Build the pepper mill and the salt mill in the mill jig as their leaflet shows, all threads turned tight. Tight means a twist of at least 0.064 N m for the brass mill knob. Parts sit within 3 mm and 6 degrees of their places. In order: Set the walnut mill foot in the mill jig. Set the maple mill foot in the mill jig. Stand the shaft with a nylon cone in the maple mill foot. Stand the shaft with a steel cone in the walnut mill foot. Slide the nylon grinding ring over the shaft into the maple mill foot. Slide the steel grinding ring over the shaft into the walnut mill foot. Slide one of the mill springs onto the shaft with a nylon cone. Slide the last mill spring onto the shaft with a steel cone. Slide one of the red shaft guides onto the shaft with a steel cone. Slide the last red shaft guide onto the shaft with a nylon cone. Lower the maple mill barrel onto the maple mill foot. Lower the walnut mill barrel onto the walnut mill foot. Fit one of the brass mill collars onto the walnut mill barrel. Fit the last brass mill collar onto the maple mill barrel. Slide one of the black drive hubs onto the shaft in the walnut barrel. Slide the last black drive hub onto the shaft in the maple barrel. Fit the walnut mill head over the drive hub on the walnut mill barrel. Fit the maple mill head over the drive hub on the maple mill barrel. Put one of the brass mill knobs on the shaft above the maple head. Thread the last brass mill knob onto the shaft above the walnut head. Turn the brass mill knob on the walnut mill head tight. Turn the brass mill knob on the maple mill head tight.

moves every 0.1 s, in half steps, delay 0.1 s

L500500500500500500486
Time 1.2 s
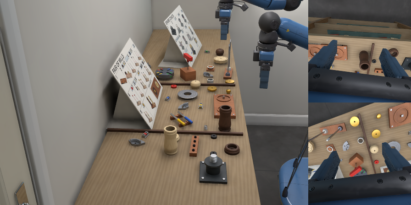C526 R579633693500600500475500403094e656595702 L599648586500600500475500403094e673614602

R500504507500514500500 L494510490498512497500
R498512520499534498500 L481524474496530490500
R498520530497554495500 L468538456492550484500
R500524538495568492500 L458548444486566478500
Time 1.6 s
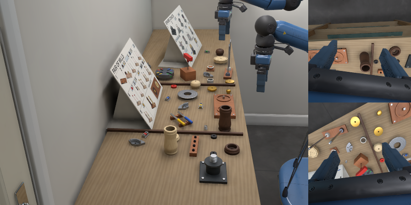C526 R579635696501600499458500409094e656595703 L596651582505600498460500408087e670614601

R502520541494576490500 L452552435480574475500
R505516542489578490500 L450550432475576475500
R509510541486578492500 L449548430471576480500
R514504541483576492500 L448546429467576485500
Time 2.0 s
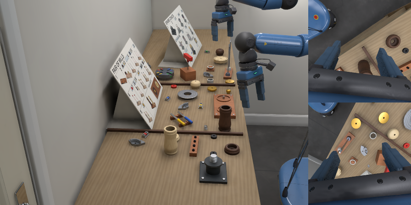C526 R580640705506599490415500447094e655595708 L585663567517596476417500444080e656610598

R518498543481574493500 L446544430466578491500
R522492543479574497500 L442544430465578494500
R526482545478576499500 L439544432464576499500
R530474547478576502500 L436544436464576506500
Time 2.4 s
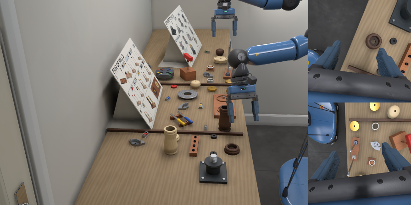C526 R584639714499596473400499501094e660598716 L573673552502585447400501498080e649608597

R537462552477574505500 L444540448468568509500
R546452558479574508500 L456532464475554509500
R551442562483572511500 L473518479485534510500
R555438565488568510500 L490506495494514506500
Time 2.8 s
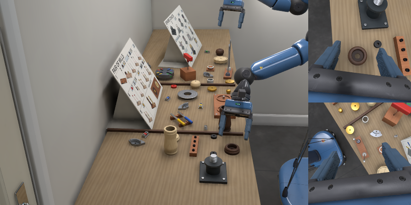C526 R592629727476590465417499556094e674606722 L562682542472572437409501542080e650608596

R549442559491556508500
R538456545493542504500 L500500500
R521474527498524501500
R506490510500508500500
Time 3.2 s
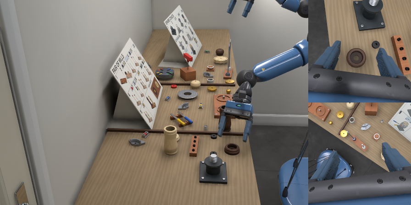C526 R602618738458586472444500583094e685610723 L562682541468571437411500545080e651608596

hold
R500500500
L500498500500500500488
L503512501
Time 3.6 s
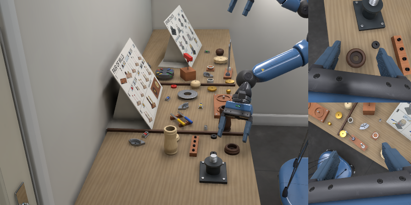C526 R602618738458587473445500584094e686610723 L561682541468571437411500545080e651608596

L503536501
L503546501500502500500
L501542502
L500528500
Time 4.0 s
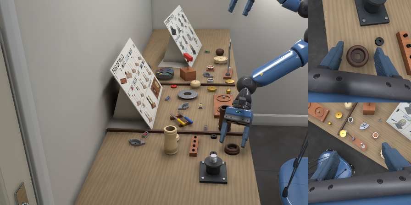C526 R603618739458587473445500584094e686610723 L562689541468571437411500546068e648607595

hold
hold
L503500501500500500477
hold
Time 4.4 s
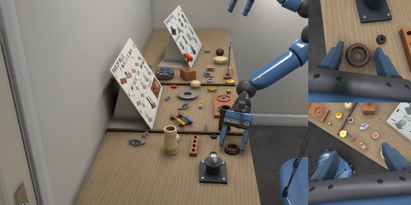C526 R602618739458587473445500584094e686610723 L562692541468571437411500546068e645605594

hold
hold
hold
hold
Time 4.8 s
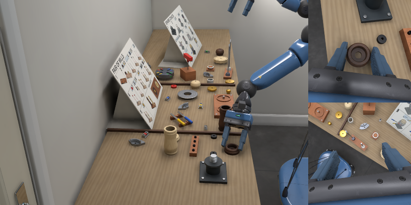C526 R602618739458587473445500584094e686610723 L562692541468571437411500546052e645605594

L500496500
L501472502500500500490
L502442506
L504416521
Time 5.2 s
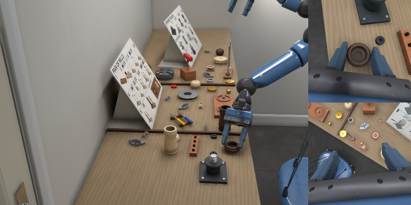C526 R602618738458587473445500584094e686610723 L562688542468571437411500546052e647606595

L507402541
L507406564
L506418581500502500500
L505428591
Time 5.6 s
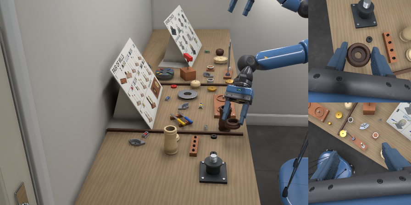C526 R603617739458587473445500584094e686610723 L563668552467571437411500546052e659611600

L506432596499504498500
L507432595
L506430593500502500500
L506430593500504500500
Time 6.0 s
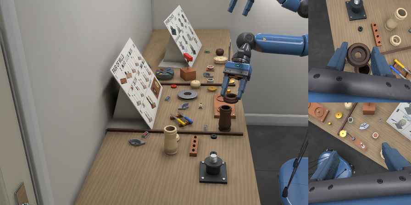C526 R602618739458587473445500584094e686610723 L565653573466571438413500548052e664613605

L507430595
L507430595500502500500
L506430596500502500500
L504430597500504500500
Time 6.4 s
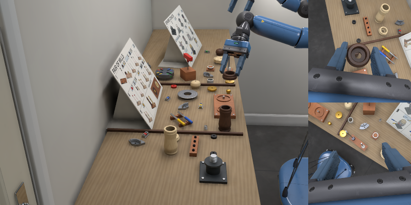C526 R603618739458587473445500584094e686610723 L566637594464571439414500551052e664612609

L505432594
L505440579500502500500
L504454563
L502474537
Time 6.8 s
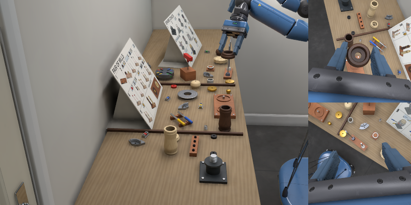C526 R602618739458587473445500584094e686610723 L568624612463571440415500553052e658610616

hold
hold
hold
hold
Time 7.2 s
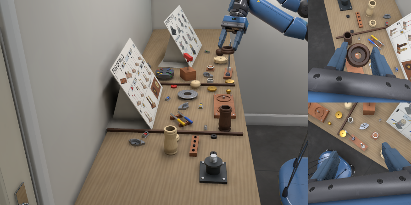C526 R602618739458587473445500584094e686610723 L568622615463571440415500553052e656609618

hold
R500502500 L501500502
R500508500e500508500 L500508500e502510499
R500518500e500520500 L500518500e502520499
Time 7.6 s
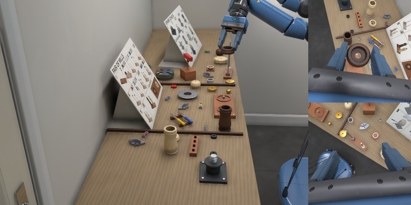C526 R602618739458587473445500584094e686610723 L568622615463571440415500553052e657609618

R500526500e500530500 L500526500e502530499
R500534500e500536500 L500534500e502536499
R500544500e502540499 L500544500e503540498
R500552500e505542497 L500552500e505542497
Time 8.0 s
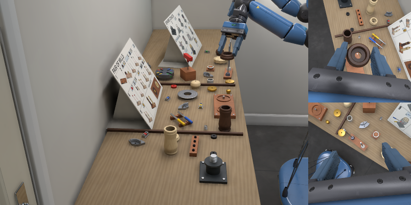C526 R602625739458587473445500584094e686616723 L568629615463571440415500553052e657615618

R502546499e503542498 L500546500e503542498
R502538499e500542500 L502538499e502542499
R500540500e500542500 L500538500e502542499
R500542500e500542500 L500542500e502542499
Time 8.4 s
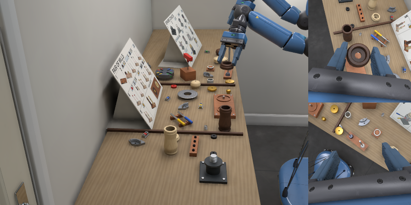C526 R602635738458587473445500584094e687625722 L568639615463571440415500553052e657624618

R500538500e500542500 L500540500e500542500
R500538500e500542500 L500538500e502542499
R501542502e502542499 L500540500e502542499
R503540501e500542500 L500540500e502542499
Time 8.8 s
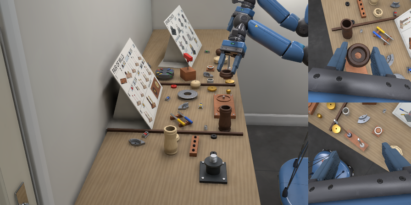C526 R602644739458587473445500584094e687634723 L568648615463571440415500553052e657634618

R502540499e500542500 L500540500e502542499
R500540500e500542500 L500540500e502542499
R500540500e500540500 L500540500e502542499
R500538500e500540500 L502540499e502540499
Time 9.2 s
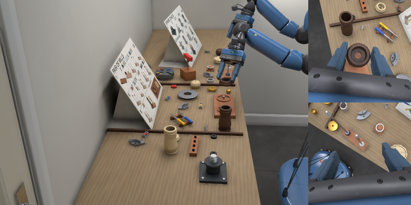C526 R602654739458587473445500584094e687644722 L568658615463571440415500553052e657643618

R500540500e500540500 L502540499e502540499
R500540500e500540500 L500538500e502540499
R502538499e500540500 L500538500e500540500
R500538500e500540500 L500538500e502540499
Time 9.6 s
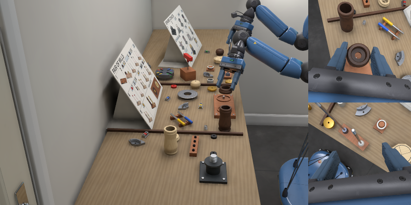C526 R602663739458587473445500584094e687653722 L568667615463571440415500553052e657652618

R500540500e500540500 L500540500e502540499
R500538500e500540500 L500538500e500540500
R500536500e500540500 L501536502e500540500
R500536500e498540501 L500536500e500540500
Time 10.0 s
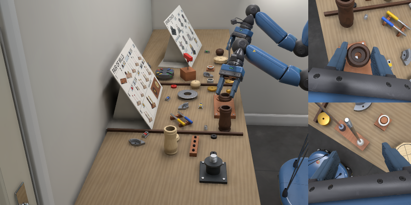C526 R602671739458587473445500584094e687661722 L568675615463571440415500553052e657661618

R502532499e497540502 L500532500e500540500
R502524499e495534503 L500522500e498534501
R500512500e497520502 L500512500e500520500
hold
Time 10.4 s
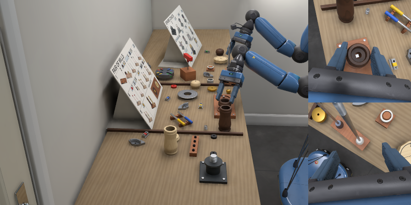C526 R603678738458587473445500584094e686670723 L568681615463571440415500553052e657669618

hold
hold
R500502500
R500502500
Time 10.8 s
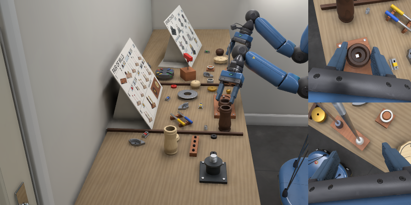C526 R602677739458587473445500584094e686670723 L568682615463571440415500553052e656670618

R500502500500500500460
R500502500500500500460 L502502499500502500500
R500502500500500500460
hold
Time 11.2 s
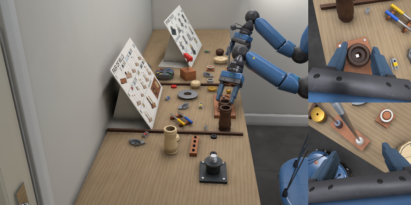C526 R602678739458587472445500584094e686670723 L568682615462571440415500553052e657670618

hold
R500500500500502500460
R500500500500502500468
hold
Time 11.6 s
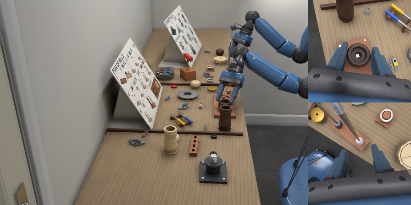C526 R602678739458587473446500584044e686670723 L568682615462571440415500553052e657670618

L500500500
hold
hold
L500508500505500497500
L500516500512500493500
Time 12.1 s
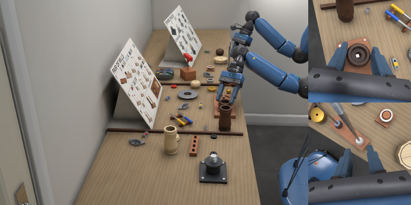C526 R602678739458587473446500584033e686670723 L568682615463571441416500553052e657670618

L502518499512498493500
L502516499508500495500
L499512498505500497500
L498506497
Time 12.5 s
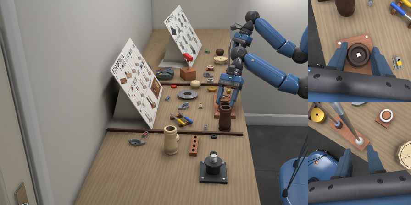C526 R602678738458587473446500584033e686670723 L568686615466577446415500553052e656670617

L498500497495500503500
L499500498490500506500
L500502500488500507500
L501504502489500509500
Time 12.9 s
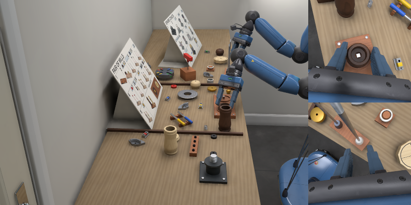C526 R602678739458587473446500584033e686670723 L567687615465574443415500553052e657670617

L501504502
L501504502498500501500
L501502502
hold
hold
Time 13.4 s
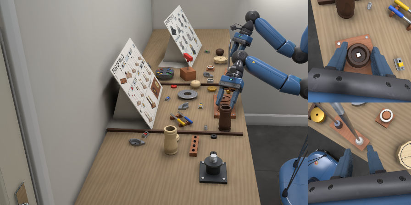C526 R602678738458587473446500584033e686670723 L568687615462570440415500553052e658670617

L501502502500500500518
hold
L500502500
hold
hold
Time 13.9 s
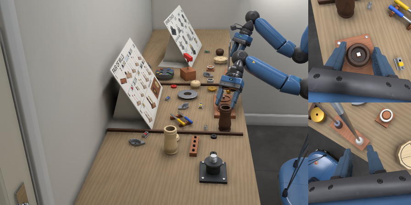C526 R602678739458587473446500584033e686670723 L568688615462570440415500553064e658670617

hold
L500488500
L500470500
L491462494
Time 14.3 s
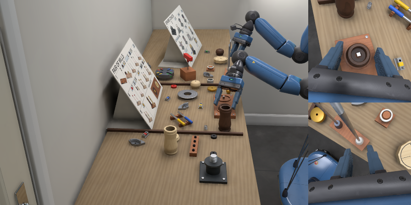C526 R602678739458587473446500584033e686670723 L568687615462570440415500553070e658670617

L478464483
L454476468500502500500
L425492453500504500500
L408502437500504500510
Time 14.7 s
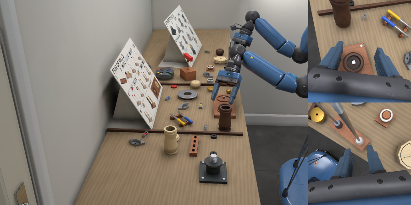C526 R602678739458587473446500584033e686670723 L562680611462570440416500553070e653668618

R500500500 L405502432
L408502428500502500500
L410502424
L412502421
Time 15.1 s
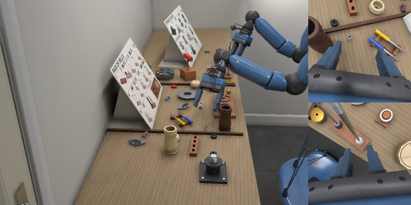C526 R602678739458587473446500584033e686670723 L542680597461571441416500555080e639662615

L414504419501502502500
L414504419
L414504419500504500500
L421502427
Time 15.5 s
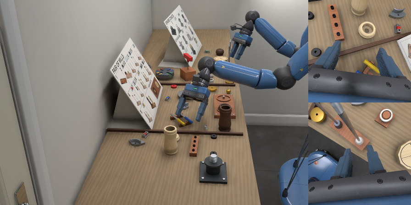C526 R602678739458587473446500584033e686670723 L523681579461571441417500555080e625652608

L433502438
L455502458
L480500484
hold
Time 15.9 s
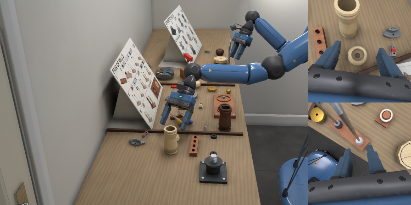C526 R602678739458587473446500584033e686670723 L508682565460571441417501556080e612638602

hold
hold
L500500500
L500504500500500500488
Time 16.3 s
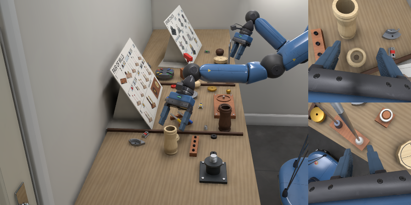C526 R602678739458587473446500584033e686670723 L508682565460571442418500557080e611637602

L502524499
L502542499
L501546497
L499536498
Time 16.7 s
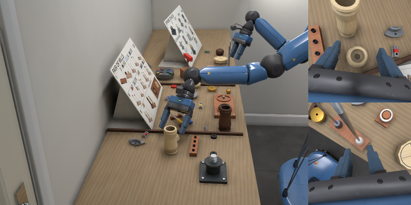C526 R602678739458587473446500584033e686670723 L508687565460571442418500557077e611637602

L500520500
hold
hold
L501500502500500500477
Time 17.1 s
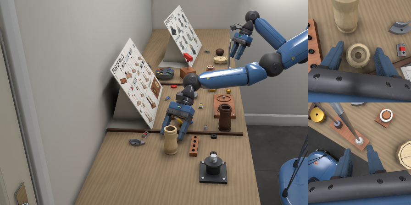C526 R602678739458587473446500584033e686670723 L508692565460571442418500557068e610635602

hold
hold
hold
hold
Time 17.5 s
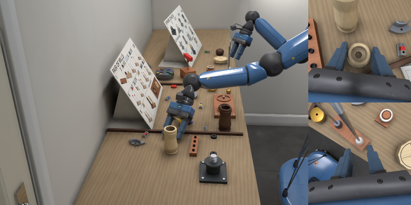C526 R602678739458587473446500584033e686670723 L508692565460571442418500557052e610635602

hold
hold
L500498500500500500490
hold
hold
L502500499
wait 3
L502474503
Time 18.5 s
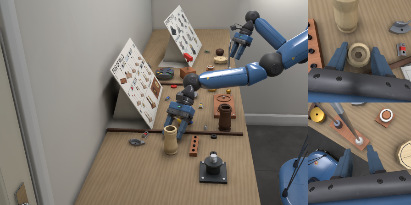C526 R602678739458587473446500584033e686670723 L508692565460571442418500557052e610635602

L509450511
L530450533501502502500
L552462557500504500500
L570474577498506501500
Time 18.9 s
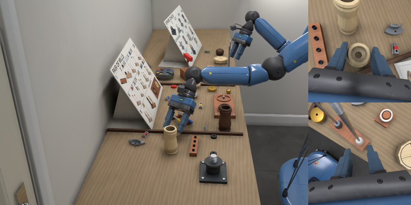C526 R602678739458587473446500584033e686670723 L511684568459571442418500557052e615642603

L577482589498506501500
L580490594499504498500
L580494596499504498500
L578498598500506500500
